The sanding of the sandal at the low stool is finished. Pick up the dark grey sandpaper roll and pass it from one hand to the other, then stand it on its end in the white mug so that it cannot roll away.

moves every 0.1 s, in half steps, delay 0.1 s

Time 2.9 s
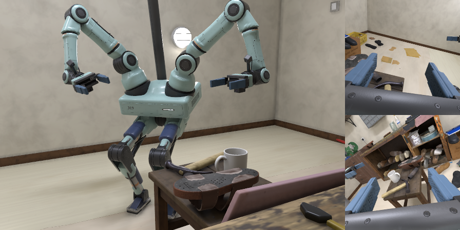C512 R422521531570510429431534437094e385445599 L543522519418508443443499582094e568447568

hold
L498506493505498497500
L493516484510496490500
L484530466521494484500
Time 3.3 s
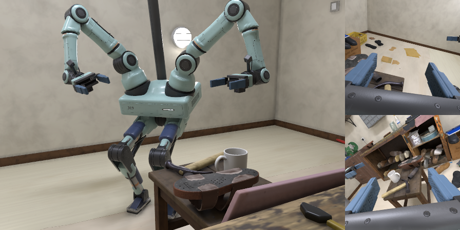C512 R422521531570510429431534437094e385445599 L543522519418509443443498582094e568447568

L478544451529490477496
L471556440537488471500
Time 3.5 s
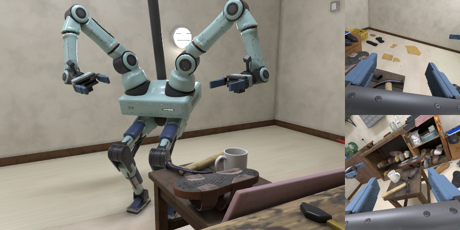C512 R422521531570510429431534437094e385445599 L542524517420515443442497581094e566445567

L471562435541484469496
L469564434542484467500
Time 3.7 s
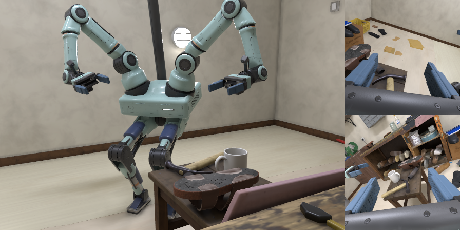C512 R422521531570510429431534437094e385445599 L540527513422524442440494579090e564444566

L469566434542482467500
L469566431542482467500
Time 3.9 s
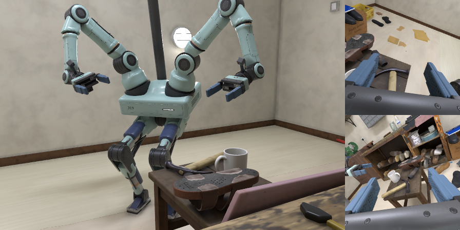C512 R422521531570510429431534437094e385445599 L537534507428540443435490575089e559442564

L467568429541480466496
L466570428539478468500
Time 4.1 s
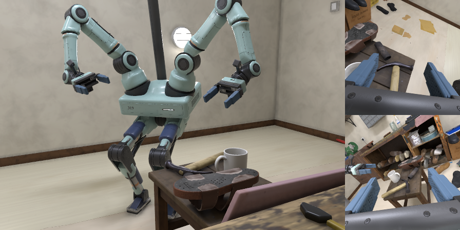C512 R422521531570510429431534437094e385445599 L535537503433549444432488572089e557441563

L464572427539476468500
L461576424536474468500
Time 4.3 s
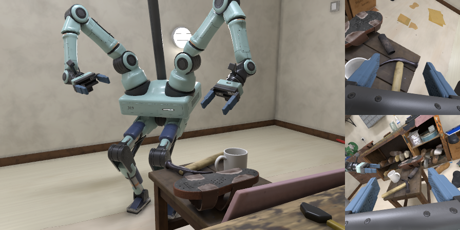C512 R422521531570510429431534437094e385445599 L532544496442562448426486566085e554441559

L459578420536470468497
L454582417531468468500
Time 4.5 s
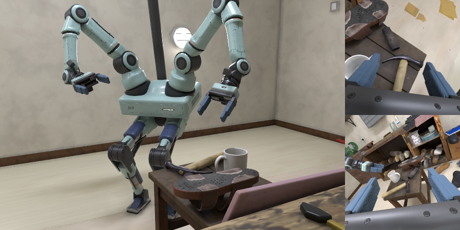C512 R422521531570510429431534437094e385445599 L530549492448570450422486561085e554442558

L450584413527464470500
L450582418519462474500
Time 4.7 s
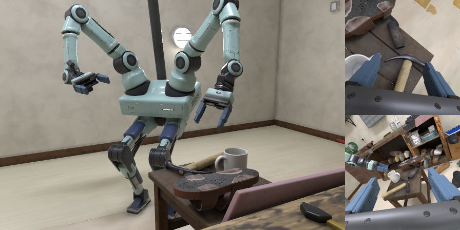C512 R422521531570510429431534437094e385445599 L525556484461580454415488552082e552448550

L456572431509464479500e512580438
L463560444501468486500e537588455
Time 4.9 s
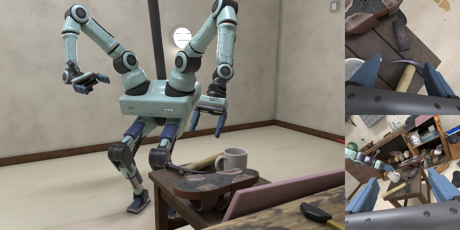C512 R422521531570510429431534437094e385445599 L522561479468584455411491545082e551450547

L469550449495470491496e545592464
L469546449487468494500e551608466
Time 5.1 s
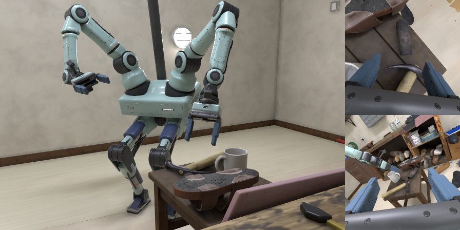C512 R422521531570510429431534437094e385445599 L519567475477586455407494537082e552457542

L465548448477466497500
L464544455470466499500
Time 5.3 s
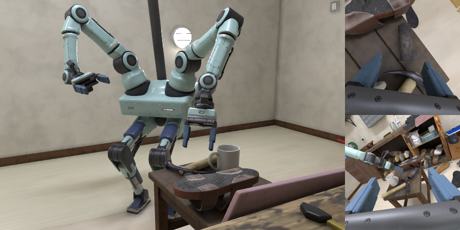C512 R422521531570510429431534437094e385445599 L516571470483585450404497528078e558468539

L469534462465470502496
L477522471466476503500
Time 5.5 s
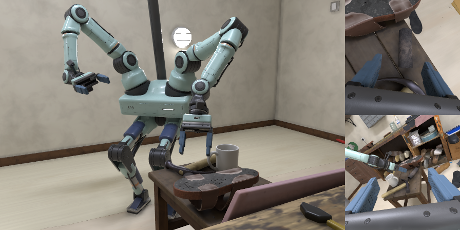C512 R422521531570510429431535437094e385445598 L513575467489581443402500519074e561479536

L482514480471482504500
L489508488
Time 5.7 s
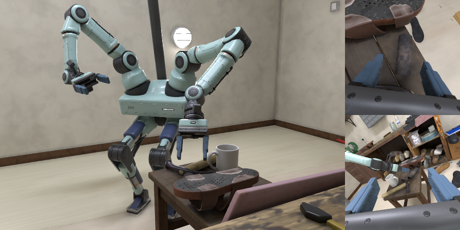C512 R422521531570510429431535437094e385445598 L512577465491577437401500514074e562483536

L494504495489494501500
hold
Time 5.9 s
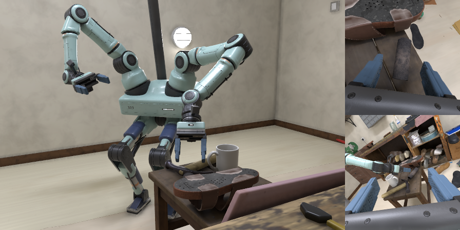C512 R422521531570510429431534437094e385445598 L510577464493572431401500510074e564488536

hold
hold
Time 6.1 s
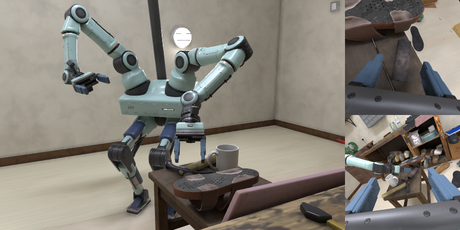C512 R422521531570510429431534437094e385445598 L510578464494571430400500509074e564489536

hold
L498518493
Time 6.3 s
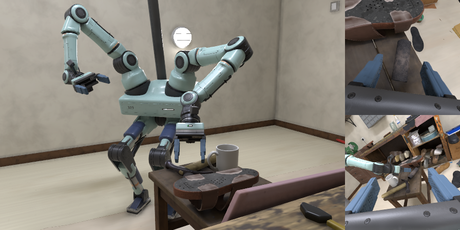C512 R422521531570510429431534437094e385445598 L510578464494571430400500509074e564489536

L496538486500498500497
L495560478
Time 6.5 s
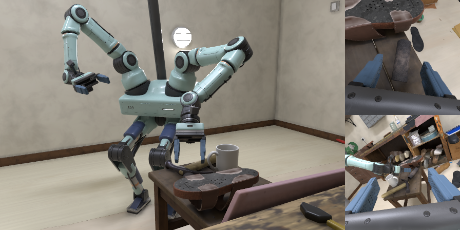C512 R422521531570510429431534437094e385445598 L510579463494571430400500509071e563491535

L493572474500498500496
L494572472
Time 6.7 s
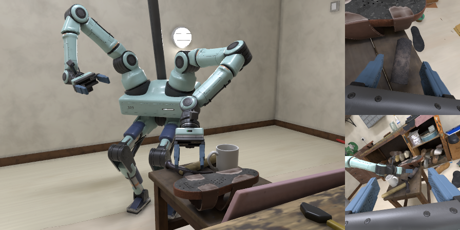C512 R422521531570510429431534437094e385445598 L510583461494571430400500508067e563493534

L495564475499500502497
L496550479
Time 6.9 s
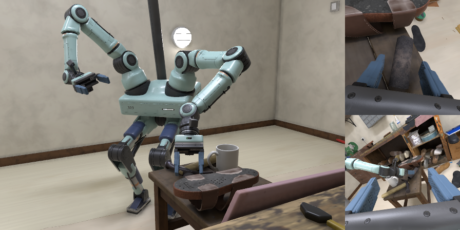C512 R422521531570510429431534437094e385445598 L509589459494571430400500508064e561499533

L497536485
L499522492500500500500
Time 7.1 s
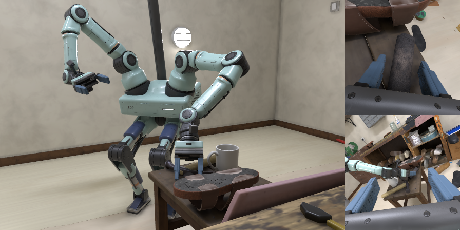C512 R422521531570510429431534437094e385445598 L509593457494571429400500508064e560505532

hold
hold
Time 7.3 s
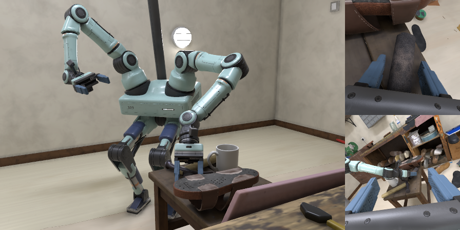C512 R422521531570510429431534437094e385445598 L509594457494571429400500508064e560506532

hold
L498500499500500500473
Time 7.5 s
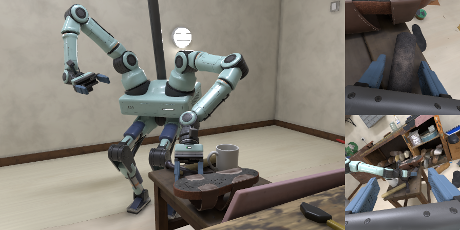C512 R422521531570510429431534437094e385445598 L509595457494571429400500508064e559506532

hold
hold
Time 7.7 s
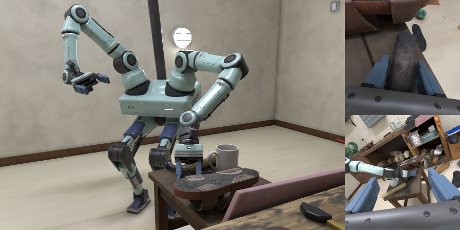C512 R422521531570510429431534437094e385445598 L509595457494571429400500508041e559506532

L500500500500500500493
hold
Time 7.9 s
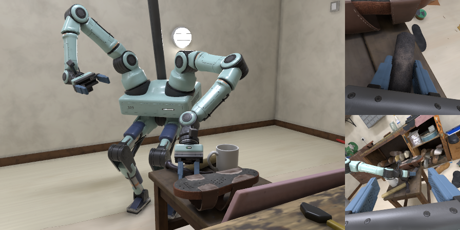C512 R422521531570510429431534437094e385445598 L509595457494571429400500508039e559506532

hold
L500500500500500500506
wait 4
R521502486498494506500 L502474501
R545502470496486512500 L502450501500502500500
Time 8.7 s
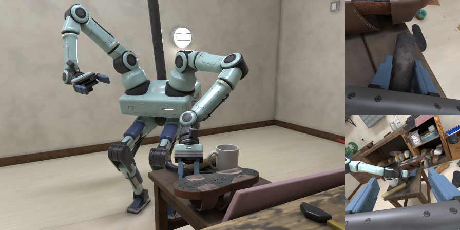C512 R422521531570510429431534437094e385445598 L509595457494571429400500508039e559506532

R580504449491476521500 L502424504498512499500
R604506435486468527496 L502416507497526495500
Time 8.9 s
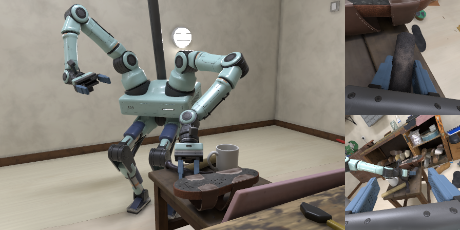C512 R426521529572512432432532434094e386445596 L509591457494571429400500509039e560501532

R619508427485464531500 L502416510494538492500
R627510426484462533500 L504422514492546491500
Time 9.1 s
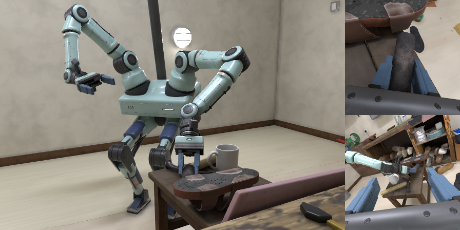C512 R431522525575514436435526429090e387445594 L509586457491570429401501513039e561497533

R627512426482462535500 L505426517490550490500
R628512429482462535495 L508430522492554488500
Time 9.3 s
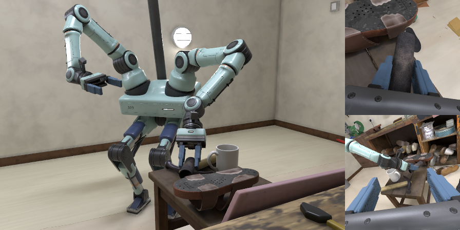C512 R443523518581519445442516420090e390448587 L509578458483569429404504527039e564488536

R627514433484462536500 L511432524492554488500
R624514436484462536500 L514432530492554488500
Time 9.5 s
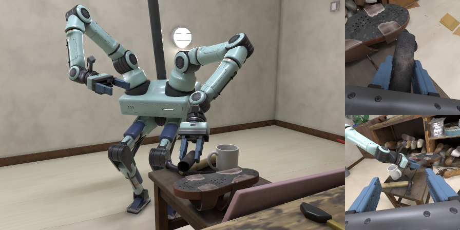C512 R451523514584522451448509415085e392448585 L510574459477568430407507537039e566485538

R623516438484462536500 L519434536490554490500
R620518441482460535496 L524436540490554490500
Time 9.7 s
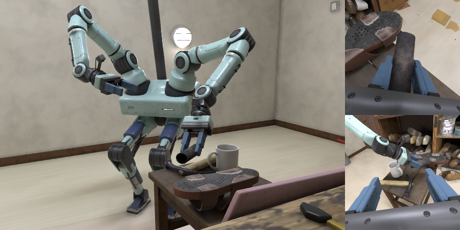C512 R463525508587530460459499409085e398451577 L511568462468567433416512552039e569477543

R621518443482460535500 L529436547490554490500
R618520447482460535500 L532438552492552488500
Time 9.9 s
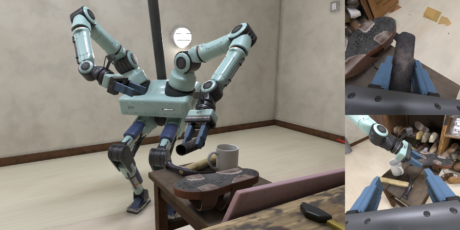C512 R469526504587535466466493406081e401452574 L512564464462566435422514561039e570475545

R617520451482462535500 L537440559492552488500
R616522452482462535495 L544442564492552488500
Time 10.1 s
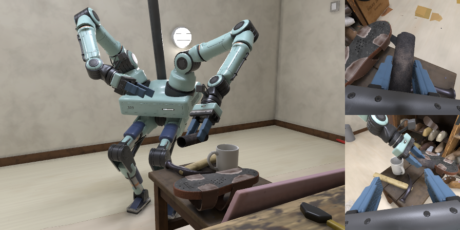C512 R478527500587541474478486404081e407454569 L514559468455566440432518571039e573472550

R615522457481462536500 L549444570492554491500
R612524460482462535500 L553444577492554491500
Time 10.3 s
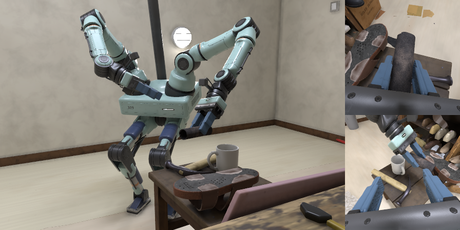C512 R489529496585550482492479403076e419458562 L518553474448566446445523580039e578467559

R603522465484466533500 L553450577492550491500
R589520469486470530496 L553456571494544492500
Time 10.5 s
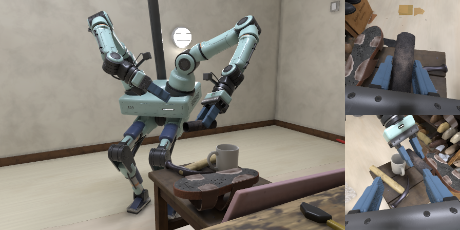C512 R496531493582555487501475403076e424459561 L521550478444567451455525586039e579467562

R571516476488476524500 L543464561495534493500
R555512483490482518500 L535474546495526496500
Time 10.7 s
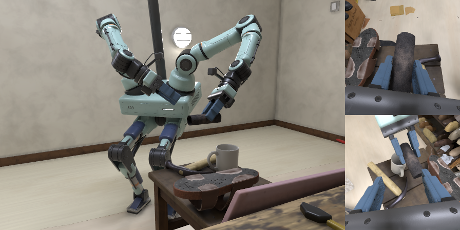C512 R503533491579561492512472405072e433463558 L525546484440567457466528590039e582465568

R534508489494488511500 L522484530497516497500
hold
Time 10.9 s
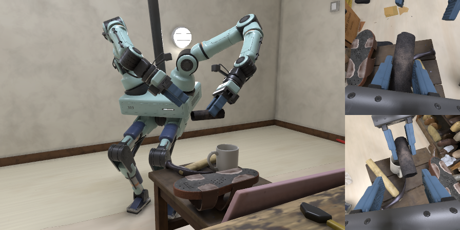C512 R509534489575566495520470407072e441467556 L529543489437567461475530592039e583464573

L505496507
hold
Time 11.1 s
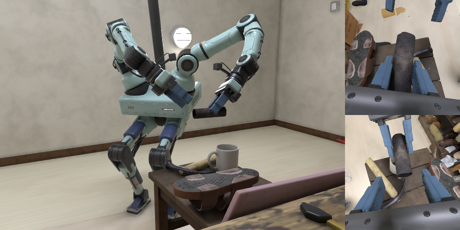C512 R510534488574567496522469407072e442467556 L530543490436567462478530593039e583464574

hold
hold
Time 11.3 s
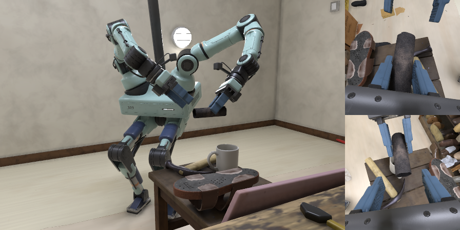C512 R510534488574567496522469407072e442467556 L530543490436567463478531593039e584463574

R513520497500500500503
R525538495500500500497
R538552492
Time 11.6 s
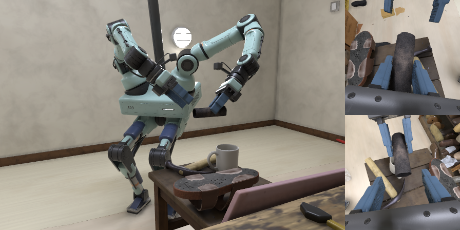C512 R511534488574567496522469407074e442468556 L530543490436567463478530593039e584463574

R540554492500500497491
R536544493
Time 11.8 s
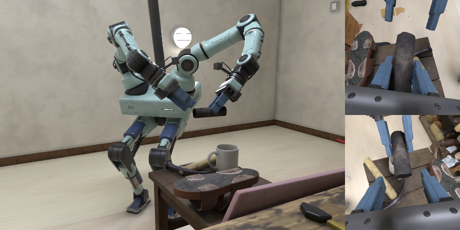C512 R514539488574567496523469407064e445473554 L530543490436568462478530593039e583463574

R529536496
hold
